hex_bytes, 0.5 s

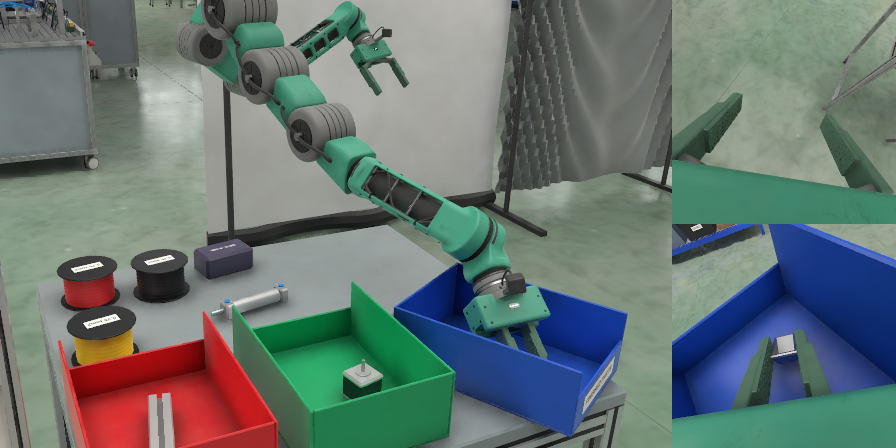R 300 591 875, 32 62 -72, -91 0 -40, 27. L 168 418 2103, 52 72 -47, -73 8 -68, 104. Base. Camera 612, 1 37 93, 100 -2 0

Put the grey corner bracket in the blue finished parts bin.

8008008008008008008CF800800800800800800000800800800
